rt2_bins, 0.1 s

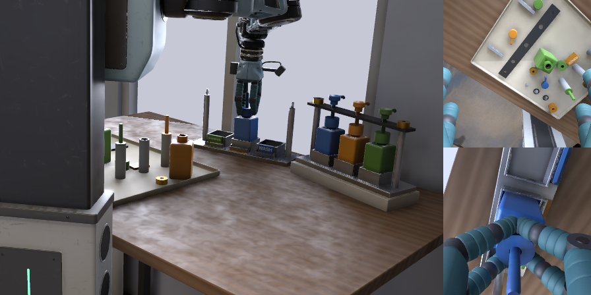R 612 -292 118, 0 0 -100, -99 13 0, 0, tips 20 -5 128, 19 5 128, -19 12 130, -19 -14 130. L 472 145 362, 0 0 -100, 0 -100 0, 112, tips 19 66 131, 19 -66 131, -19 -66 131, -19 66 131. Base. Camera -1013 -354 478, 96 7 -28, 9 -99 6

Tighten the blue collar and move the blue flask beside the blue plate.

0 128 128 134 129 127 135 255 128 128 128 128 128 128 128 128 128 128 128 128 128 128 128 128 128 128 0 128 128 128 128 128 128 128 128 128 128 128 128 128 128 128
